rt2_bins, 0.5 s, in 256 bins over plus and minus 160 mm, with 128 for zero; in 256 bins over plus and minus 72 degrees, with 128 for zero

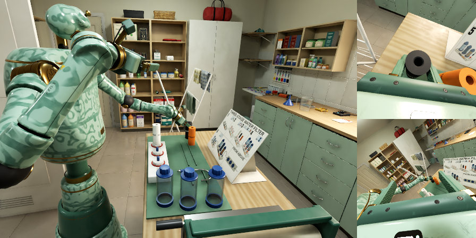R 358 -247 588, 45 89 -7, 82 -44 -36, 110. L 657 378 101, 74 16 -65, 19 -98 -3, 47. Base. Camera 397 -893 608, 13 94 -33, 99 -13 2

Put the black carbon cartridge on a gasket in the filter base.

0 128 128 128 128 128 128 0 122 121 151 128 128 128 164 128 128 128
